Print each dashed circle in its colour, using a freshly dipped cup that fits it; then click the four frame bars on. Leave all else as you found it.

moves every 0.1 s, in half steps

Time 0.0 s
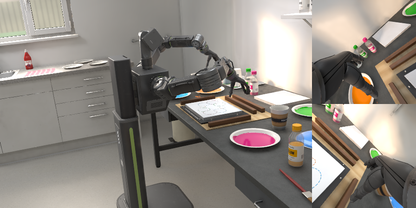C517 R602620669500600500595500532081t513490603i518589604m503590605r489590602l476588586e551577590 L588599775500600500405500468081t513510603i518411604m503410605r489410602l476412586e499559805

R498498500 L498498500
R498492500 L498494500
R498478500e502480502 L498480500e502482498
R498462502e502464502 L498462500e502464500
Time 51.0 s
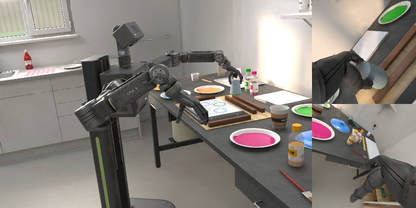C517 R523595513500600500597500476081t513490603i518589604m503590605r489590602l476588586e433584522 L619624752498600499400498494050t513488604i519424607m506426605r491464547l482465542e521578760

L539498537503486497500
L520498520
hold
hold
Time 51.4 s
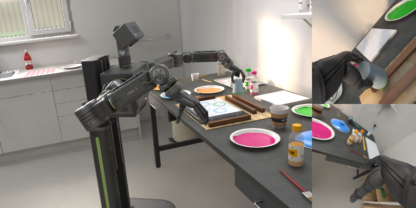C517 R523595513500600500597500476081t513490603i518589604m503590605r489590602l476588586e433584522 L623624756499600500401499489050t513488604i519424607m506426605r491464547l482465542e525578756

hold
hold
B502502497
B506506487
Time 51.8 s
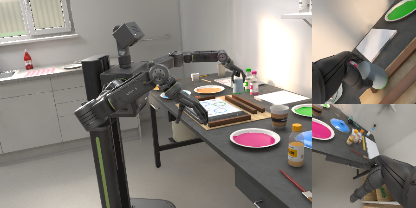C517 R522595513500600500597500476081t513490603i518589604m503590605r489590602l476588586e433584523 L624624755499600500400499490050t513488604i519424607m506426605r491464547l482465542e526578756

B513513472
B520519458
B526525447
B530529438
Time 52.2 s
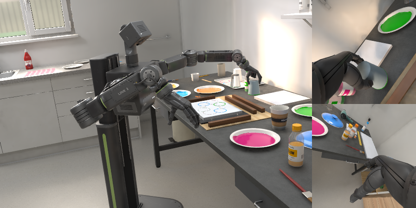C517 R514595510500600500593500463081t513490603i518589604m503590605r489590602l476588586e428584530 L648624735499600500400499504050t513488604i519424607m506426605r491464547l482465542e547578750

B534531432
B535532428
B535532428
B534531431
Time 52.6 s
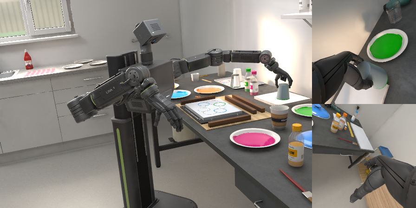C517 R500595507500600500583500443081t513490603i518589604m503590605r489590602l476588586e420584545 L680625699499600500403499525050t513488604i519424607m506426605r491464547l482465542e584578735

B531528437
B526524446
L496496501500500500500 B520519457
B514514471
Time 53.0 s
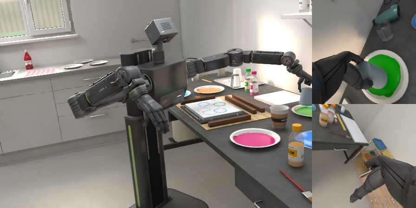C517 R490595507500600500573500432081t513490603i518589604m503590605r489590602l476588586e416584558 L697625669499600501408499540050t513488604i519424607m506426605r491464547l482465542e609578718

B507507485
hold
hold
hold
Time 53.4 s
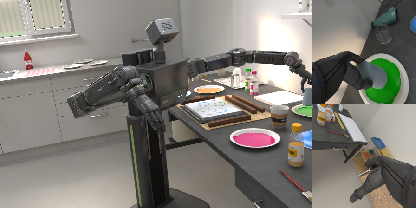C517 R488595507500600500572500431081t513490603i518589604m503590605r489590602l476588586e416584560 L698624666499600501409499541050t513488604i519424607m506426605r491464547l482465542e613578715

hold
hold
hold
hold
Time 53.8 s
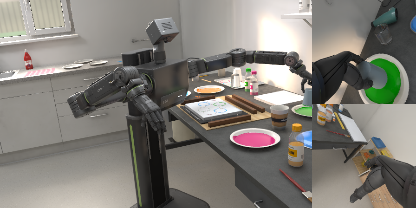C517 R489595507500600500572500431081t513490603i518589604m503590605r489590602l476588586e416584560 L698625666499600501409499541050t513488604i519424607m506426605r491464547l482465542e613578715

L497498503
L499506507
L501518511500498500500
L501536511
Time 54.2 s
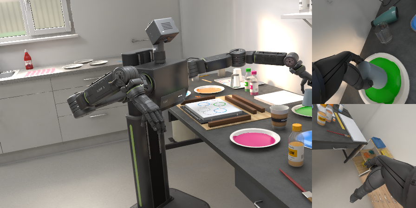C517 R489595507500600500572500431081t513490603i518589604m503590605r489590602l476588586e416584560 L698627667499600501409499540050t513488604i519424607m506426605r491464547l482465542e613578715

L501552508
L499552504
L499544502
L499532502
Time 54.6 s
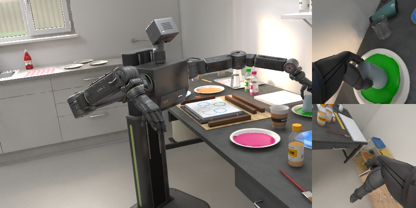C517 R489595507500600500572500431081t513490603i518589604m503590605r489590602l476588586e416584560 L699635667499600501408499540050t513488604i519424607m506426605r491464547l482465542e614581715

L499526502
hold
L497504500
L497486500
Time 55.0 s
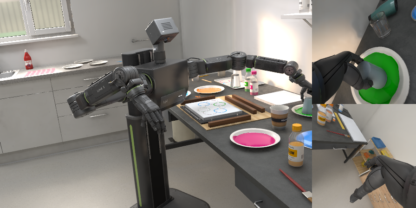C517 R489595507500600500572500431081t513490603i518589604m503590605r489590602l476588586e416584560 L698638667499600501408499540050t513488604i519424607m506426605r491464547l482465542e614583714

L497472500500502500500
L496446502500504500500
L490430499500508500500
L470432493500514500500
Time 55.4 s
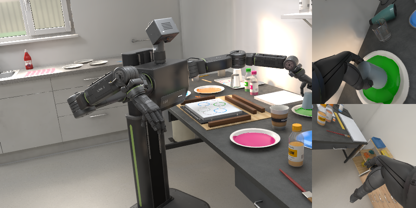C517 R489595507500600500572500431081t513490603i518589604m503590605r489590602l476588586e416584560 L698629667499600501410499543050t513488604i519424607m506426605r491464547l482465542e613581716

L446450486500520500500
L417472477500528500500e478490557
L397488471500536500500e472496565
L382496466499540502500
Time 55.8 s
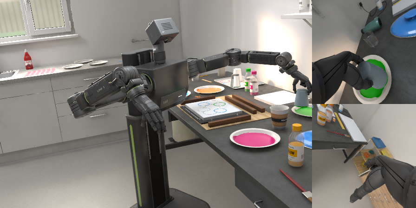C517 R489595507500600500572500431081t513490603i518589604m503590605r489590602l476588586e416584560 L683624663500600501419499558050t513488604i519424607m506426605r491464547l482465542e610579725

L376500464499540502500
L375500465500540503500
L375500465500540503500t500485498i501502501
L384500467500538503500
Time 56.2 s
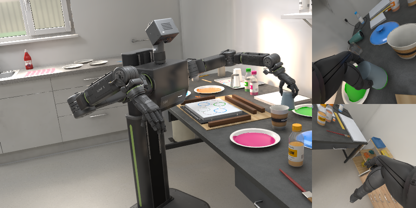C517 R489595507500600500572500431081t513490603i518589604m503590605r489590602l476588586e416584560 L662624657500600501435499576050t513488604i519424607m506426605r491464547l482465542e605581735

L394500471499534502500
L417500477499528502500
L440500484500520503500
L465500492500512503500
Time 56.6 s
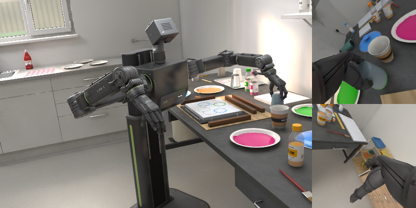C517 R489595507500600500572500431081t513490603i518589604m503590605r489590602l476588586e416584560 L649624653500600502447499585050t513488604i520424608m506426605r491464547l482465542e602582738

hold
hold
L499500502499500502500
hold
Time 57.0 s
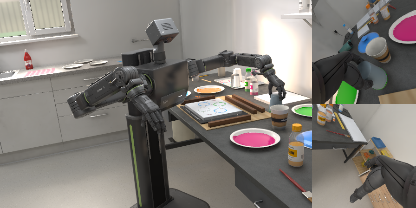C517 R489595507500600500572500431081t513490603i518589604m503590605r489590602l476588586e416584560 L647624652500600501449499586050t513488604i520424608m506426605r491464547l482465542e602583739

hold
B496500499
B488499496
B479499493
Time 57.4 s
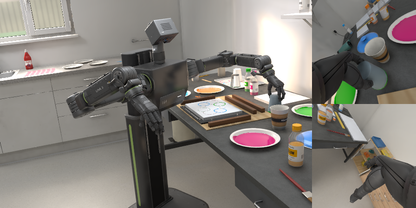C517 R486595508499600500571501430081t513490603i518589604m503590605r489590602l476588586e414584562 L645625653499600501449498586050t513488604i520424608m506426605r491464547l482465542e601583740

B470499491
B462499489
B455498486
L499498502t501484498 B449498484
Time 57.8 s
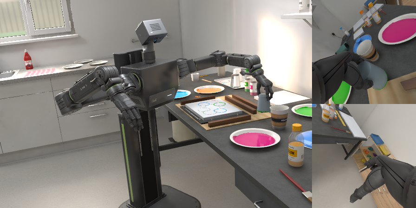C517 R466595521500600500569500427081t513490603i518589604m503590605r489590602l476588586e398584575 L631624659499600501452499588050t513488604i520424607m506426605r491464547l482465542e591583747

B444498483
B439498481
B435498480
B432498479
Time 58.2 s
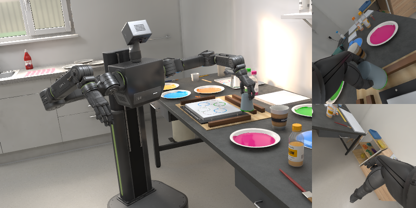C517 R437595541500600500564500423081t513490603i518589604m503590605r489590602l476588586e374584598 L610624670499600501458499591050t513488605i520424607m506426605r491464547l482465542e576583759

B431498479
B430498478
B431498478
B433498479
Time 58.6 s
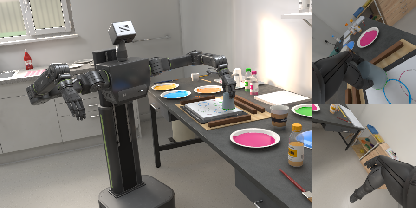C517 R407595566500600500559500419081t513490603i518589604m503590605r489590602l476588586e347584627 L588624683500600501464499593050t513488605i520424607m506426605r491464547l482465542e560583773

B436498480
B440498482
B445498483
B450498485
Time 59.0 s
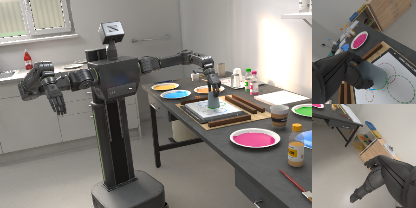C517 R382595588500600500555500416081t513490603i518589604m503590605r489590602l476588586e326584653 L570624695500600501469499595050t513488605i520424607m506426605r491464547l482465542e546583787

B457499486
B465499489
B473499491
B481499494
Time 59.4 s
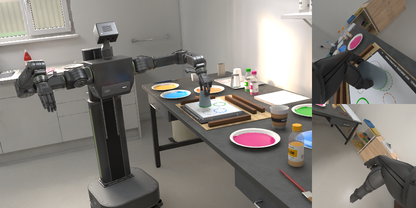C517 R369595601500600500552500415081t513490603i518589604m503590605r489590602l476588586e314584670 L560624702500600501472499596050t513488605i520424607m506426605r491464547l482465542e539583796

B489499497
hold
hold
hold
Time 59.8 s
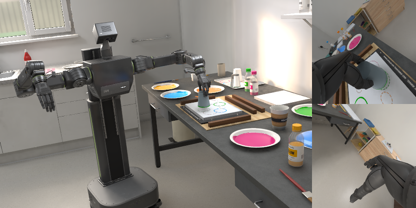C517 R368595602500600500552500414081t513490603i518589604m503590605r489590602l476588586e311584672 L559624702500600501472499596050t513488605i520424607m506426605r491464547l482465542e537583797

hold
hold
L500508504497500501500
L502520505496500503500
